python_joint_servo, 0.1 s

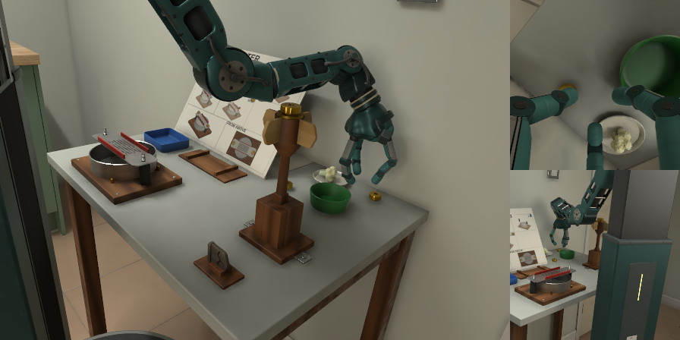R joints -8 27 72 -35 -73 -124, 586 3 65, 4 -3 -100, -69 72 -5, 44, tips 0 -30 153, 26 15 152, -27 15 152. Torso joints 718. Base. Camera 94 -631 411, 32 85 -42, 94 -32 7
arm.servo_j([-0.133, 0.477, 1.254, -0.603, -1.282, -2.157])
arm.gripper.move(0.044)
arm.move_thumb(0.000, -0.030, 0.153)
arm.move_index(0.026, 0.015, 0.152)
arm.move_middle(-0.027, 0.015, 0.152)
torso.move(0.718)
base.move(0.000, 0.000, 0.000)

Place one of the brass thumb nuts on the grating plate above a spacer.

arm.servo_j([-0.080, 0.595, 1.018, -0.506, -1.101, -2.311])
arm.gripper.move(0.045)
arm.move_index(0.027, 0.015, 0.152)
